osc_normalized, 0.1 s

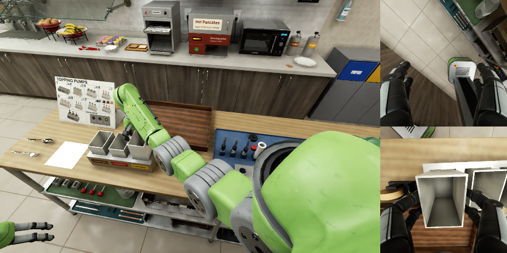R 676 -150 185, 0 1 -100, 69 72 1, 74, tips 18 -46 147, 18 44 146, -18 44 146, -18 -46 146. L 470 318 189, 0 0 -100, 0 -100 0, 126, tips 18 74 147, 18 -74 147, -18 -74 147, -18 74 147. Base. Head -35 45. Camera 102 -46 803, 58 -41 -71, -57 -82 0

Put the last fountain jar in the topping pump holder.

[-0.001, 0.001, -0.075, 0.000, 0.000, 0.000, 0.07, 0.000, 0.000, 0.000, 0.000, 0.000, 0.000, 0.000, 0.000, 0.000, 0.000, 0.000, 0.000, 0.000, 0.000, 0.000, 0.000, 0.000, 0.000, -1.00, 0.000, 0.000, 0.000, 0.000, 0.000, 0.000, 0.000, 0.000, 0.000, 0.000, 0.000, 0.000, 0.000, 0.000, 0.000, 0.000, 0.000]
